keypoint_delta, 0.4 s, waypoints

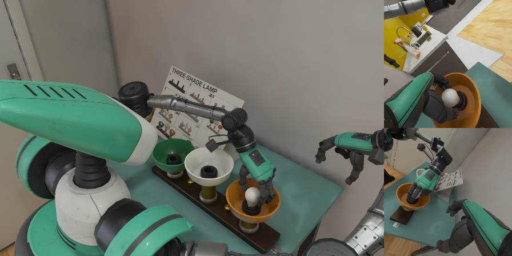R 357 549 600, -9 99 11, -56 -14 82, 70, tips 15 5 124, 23 90 125, 6 89 125, -10 40 66, -21 39 60. L 164 663 623, 0 100 2, -64 -1 77, 51, tips 16 -13 125, 24 -79 125, 6 -78 125, -10 -42 57, -22 -41 52. Base. Camera 823, -1 57 82, 100 1 0

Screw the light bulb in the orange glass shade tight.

R500500499498499504503501497t500500500m500500500l500500500 L499500499467501451534499547t500503500i500495500m500495500r500502509l501502507 B500500500
